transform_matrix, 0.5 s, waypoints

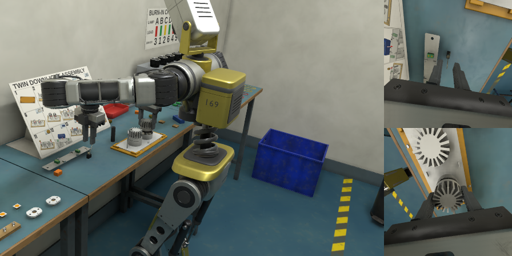R 309 -176 75, 1 0 -100, 100 -9 1, 58. L 397 114 79, 0 0 -100, -100 6 0, 24. Base. Camera -421 1150 713, 33 -86 -38, -90 -41 13
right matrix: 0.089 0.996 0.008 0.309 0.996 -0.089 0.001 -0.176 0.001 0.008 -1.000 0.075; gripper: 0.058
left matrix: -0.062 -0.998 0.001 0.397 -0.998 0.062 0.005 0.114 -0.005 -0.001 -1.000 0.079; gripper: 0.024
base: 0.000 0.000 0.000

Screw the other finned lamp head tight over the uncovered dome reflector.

right matrix: 0.088 0.996 0.011 0.309 0.996 -0.088 0.002 -0.176 0.003 0.011 -1.000 0.065; gripper: 0.048
